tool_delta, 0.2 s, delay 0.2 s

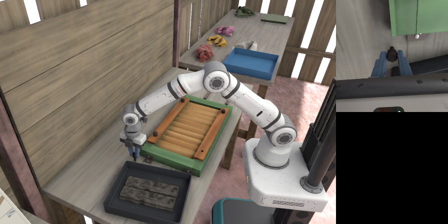R -139 886 897, 1 100 0, 90 0 -43, 21. Base. Camera 1733, 1 58 81, 100 -2 0

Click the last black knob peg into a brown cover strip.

R500500483500500500479 B500500500
